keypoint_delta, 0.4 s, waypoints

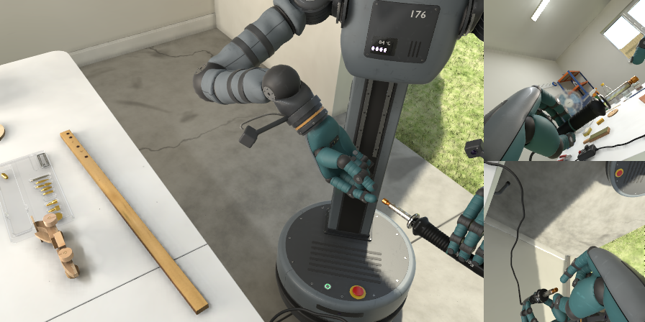R 199 555 548, 64 2 -77, 22 95 20, 10, tips 15 29 124, 15 65 125, 6 44 74, -10 40 66, -22 39 59. L 303 553 431, -58 57 -58, 46 82 35, 15, tips 15 -30 124, 21 -61 125, 4 -60 126, -12 -59 122, -28 -57 109. Camera 771, 0 67 74, 100 0 0

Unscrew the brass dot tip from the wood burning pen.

R501501501484513486519484514t500500500i500499500m500500500r500500499l501501499 L500500500494488495507512505t501480493i500510497m500506498r500502500
